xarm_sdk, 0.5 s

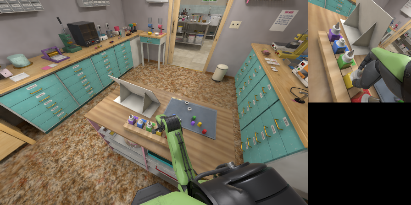R 451 -161 116, 0 0 -100, 100 -3 0, 19, tips 17 23 125, 15 69 126, 6 44 70, -10 41 62. Base. Head -17 46. Camera 127 -24 709, 66 -21 -72, -30 -95 0
arm.set_servo_cartesian([451.1, -160.6, 115.6, -179.9, -0.2, 88.4])
arm.set_gripper_position(171)
arm.move_thumb(17.1, 22.5, 124.6)
arm.move_index(14.8, 69.4, 125.8)
arm.move_middle(6.2, 44.3, 70.2)
arm.move_ring(-9.9, 41.4, 61.6)
base.move(0.0, 0.0, 0.0)
head.move(-17.3, 45.9)

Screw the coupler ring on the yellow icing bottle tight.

arm.set_servo_cartesian([451.1, -160.8, 116.0, -179.9, -0.1, 88.3])
arm.set_gripper_position(78)
arm.move_thumb(-3.9, 31.1, 123.8)
arm.move_index(33.3, 61.9, 125.0)
arm.move_middle(6.1, 44.2, 69.8)
arm.move_ring(-9.9, 41.3, 61.3)
